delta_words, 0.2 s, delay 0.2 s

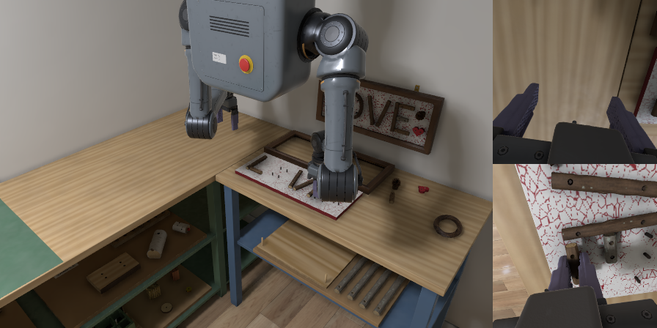R 244 820 1143, 0 100 0, 66 0 75, 15. L -98 740 1559, 0 100 0, 66 0 -75, 94. Base. Camera 869, -1 52 85, 100 2 0

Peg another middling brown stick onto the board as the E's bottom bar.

R down 2 near 1 tipaway 0 close 15 B500500500
